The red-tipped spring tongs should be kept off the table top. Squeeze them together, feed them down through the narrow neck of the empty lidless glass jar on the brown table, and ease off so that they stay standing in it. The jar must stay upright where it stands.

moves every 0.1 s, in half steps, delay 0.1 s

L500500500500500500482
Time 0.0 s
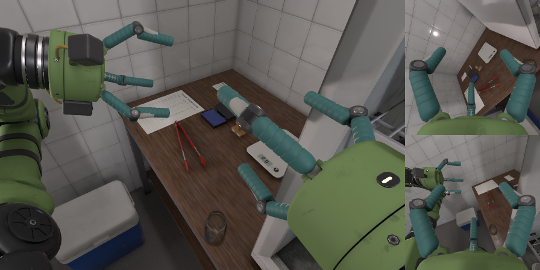C543 R516537294462512592588475540102e569587216 L487547329588534534519541411102e407580345

L500512513498500501500
L499528532495498503500
L500550559489496506500
L501570581485492510500
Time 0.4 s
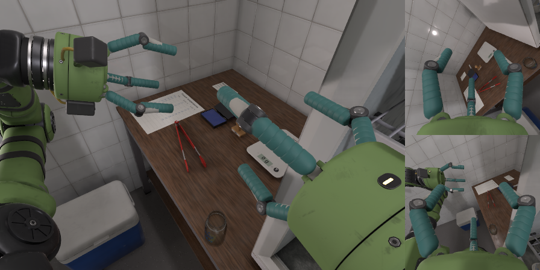C543 R515537293462512592588475540102e569587216 L487549332588535533519539410084e408583345

L501584595482490512500
L499592600480490513500e517594477
L500594602480490513500e499582469
L499594603481488515500e475560466
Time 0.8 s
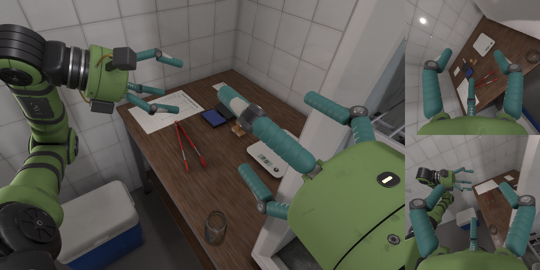C543 R516537294462512592588475540102e569587216 L487562347584544533520531407084e416600345

L497594604481486515500e477546469
L497596604479486516500
L498596601479486516500
L499596600479484516500
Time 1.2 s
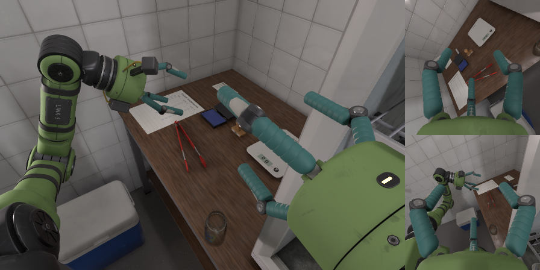C543 R516537294462512592588475540102e569588216 L487580366577556532525520405084e412610339

L499596600479484516500
L499598600478482519500
L499598600478482519500
L498598598476480519500
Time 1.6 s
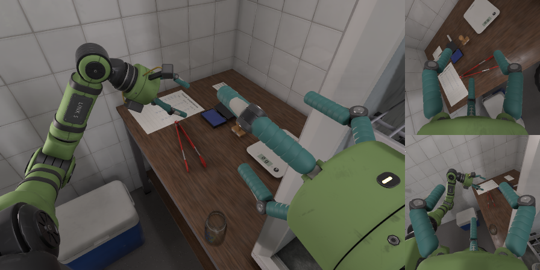C543 R515537294462512592588475540102e569587216 L487596383568567531532511406084e412611338

L497600597477478521500
L497600597477474521500
L498600594477472524500
L496600590477470524500e537464530
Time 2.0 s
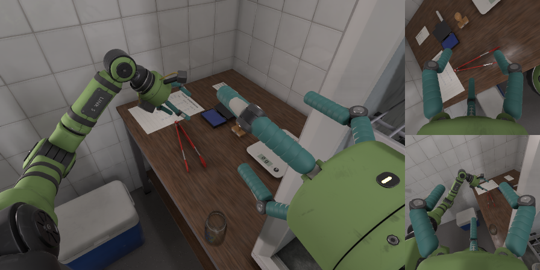C543 R515537294462512592588475540102e569587216 L487611396557577528541503409084e412607340

L495596584477468524500e556474531
L496592577477468526500e572486529
L497586567477468526500
L496580556478466527500
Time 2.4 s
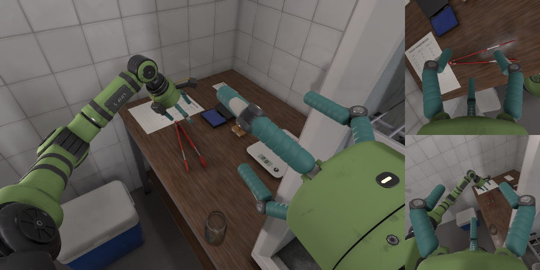C543 R515537294462512592588475540102e569588216 L486629411538589524558497419084e424603346

L498572547481466528500
L497566536484464529500
L497552524486468525500
L497538515491474521500
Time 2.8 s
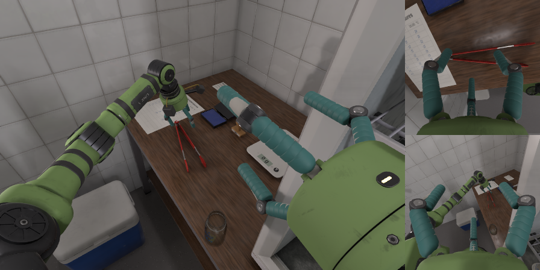C543 R516537294462512592588475540102e569587216 L486640417522596519571498430084e435601348

L498522508494482514500
hold
hold
hold
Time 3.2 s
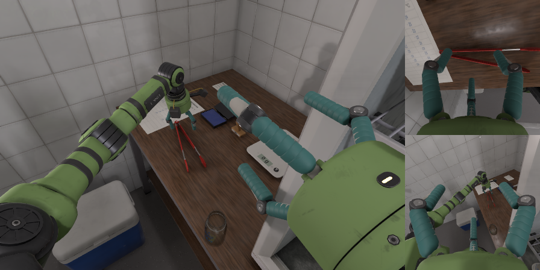C543 R516537294462512592588475540102e569587216 L486644418512598517578501437084e443600349

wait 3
L503526501
L503554501
L504584500
L503592501
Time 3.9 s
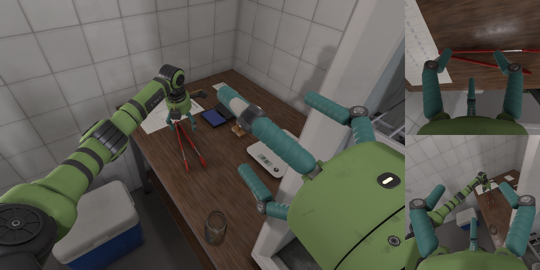C543 R515537293462512592588475540102e569588216 L486647418512598518578502437084e444601349

L503578501
L500554500
L500528500
hold
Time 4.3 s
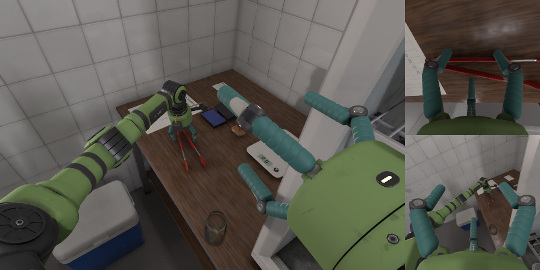C543 R516537294462512592588475540102e569587216 L486661418512598517578502437084e446605347

L500504500
hold
hold
hold
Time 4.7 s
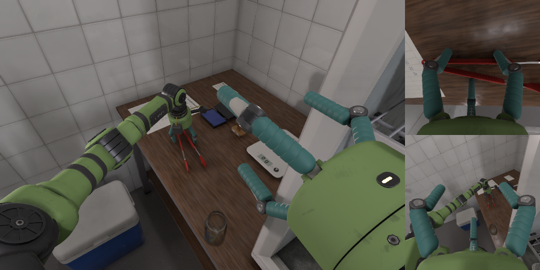C543 R515537294462512592588475540102e569587216 L486662418512598517578502437084e446605347

hold
L500500500500500500460
L500500500500500500460
L500500500500500500460
L500500500500500500460
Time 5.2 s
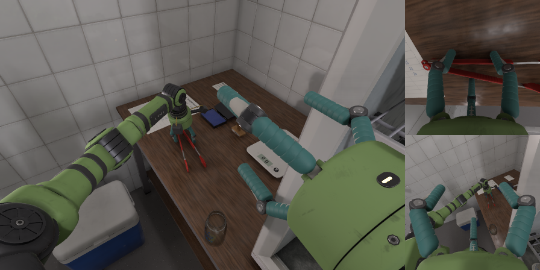C543 R515537294462512592588475540102e569588216 L486662418512598517578502437050e446605347

L500500500500500500490
L500500500500500500490
L500500500500500500490
L500500500500500500490
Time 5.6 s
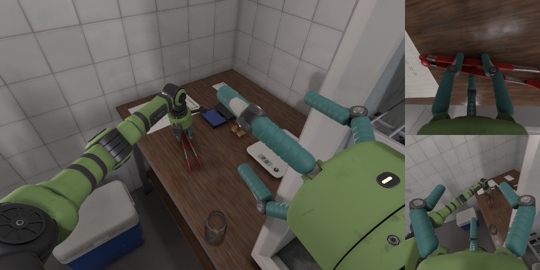C543 R515537294462512592588475540102e569588216 L486662418512598518578502437036e446605347

L500500500500500500468
hold
hold
hold
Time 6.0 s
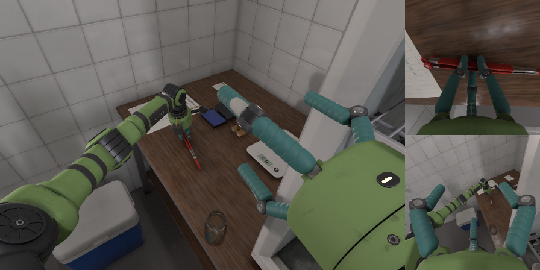C543 R516537294462512592588475540102e569588216 L486662418512598517578502437021e446605347

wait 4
L500486500499502498500
L501460497499506498500
L501434493497516495500
L503418485493528490500
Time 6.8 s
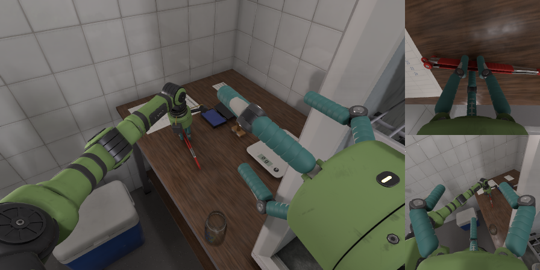C543 R516537294462512592588475540102e569588216 L486660418513598517577501436020e445604347

L504418478490538485500
L506426477491544482500e483478507
L505434475492544481500e484484504
L505438472494544480500
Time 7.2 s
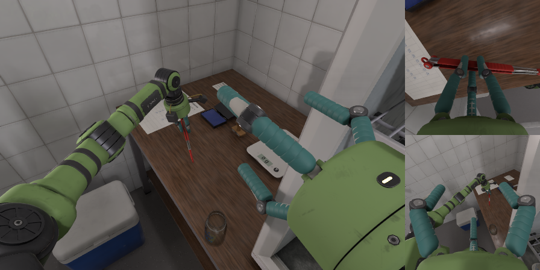C543 R515537294462512592588475540102e569588216 L487647415522597510564494423020e441600349

L505442468496544480500
L504442466495544478500
L505442463497544477500
L506444460497542477500
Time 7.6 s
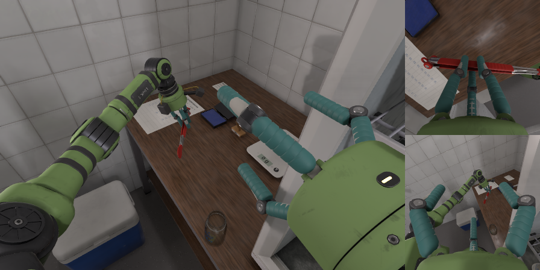C543 R515537294462512592588475540102e569587216 L488637411534594500541485410020e438599349

L505444459498542476500
L506446456500542475500
L505446454501540472500
L506448452503540471500
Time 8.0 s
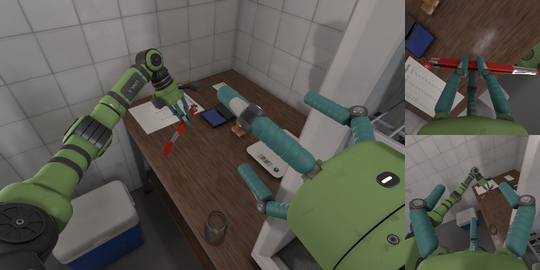C543 R516537294462512592588475540102e569587216 L489628404546588490515481403020e434598349

L507450449503540471500e466498496
L506450447505538470500e459496495
L506452444505538470500e456492494
L506452444505536468500
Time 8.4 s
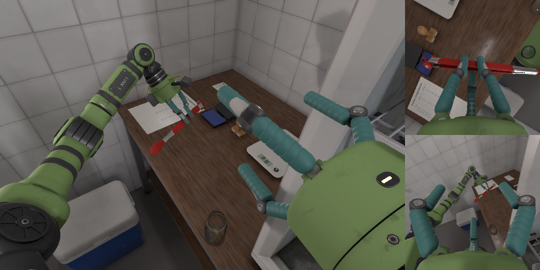C543 R516537294462512592588475540102e569588216 L490620396556580480490483402020e428598349

L507454442505536468500
L507456442507534467500
L506458440509534466500e465506489
L506458440509532466500e466508487
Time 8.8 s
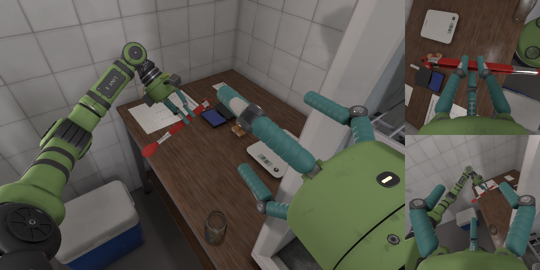C543 R515537294462512592588475540102e569587216 L491612386565570471467491406020e422598347

L506458440511532465500
L505460438510530463500
L507464437511530462500
L505466438511528462500
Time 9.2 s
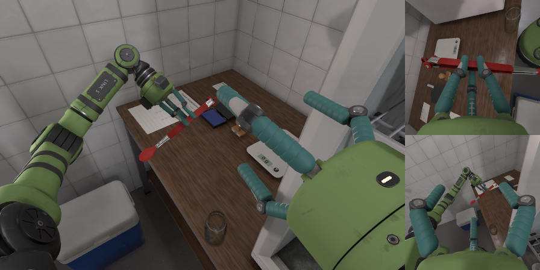C543 R515537294462512592588475540102e569587216 L492605376572558462450505413020e417601345

L505466438513526461500
L505468438512524459500
L507470437512524459500
L507472437512522459500
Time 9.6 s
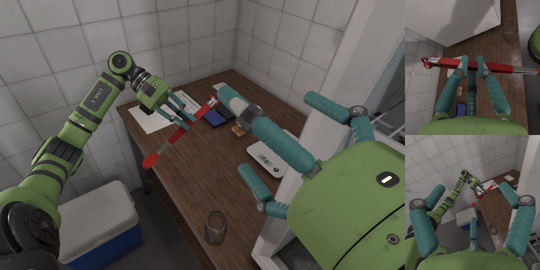C543 R515537294462512592588475540102e569587216 L494599366577544455441524423020e416608341

L507472437514520458500
L505474438516520457500
L505476438516518457500
L504478439516516457500
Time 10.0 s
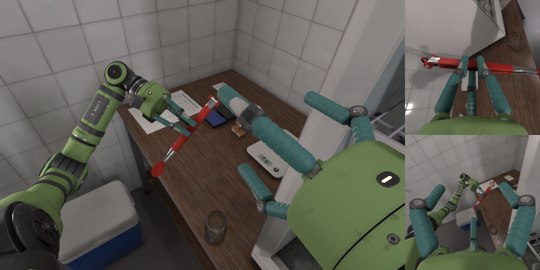C543 R516537294462512592588475540102e569587216 L495595356580529448441544433020e418618336

L505480441515514456500
L505482441515514456500
L505484443515512456500
L505486443515510456500
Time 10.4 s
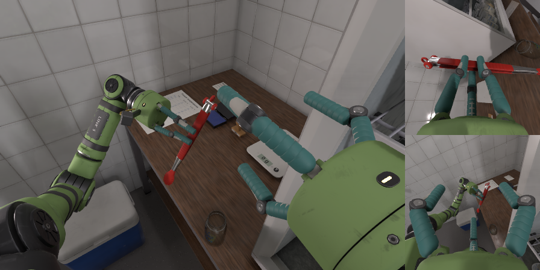C543 R515537294462512592588475540102e569587216 L496591344581512442450566444020e424629329

L505488445514508454500
L503488446514506454500
L504492452511504458500
L502494462511504465500
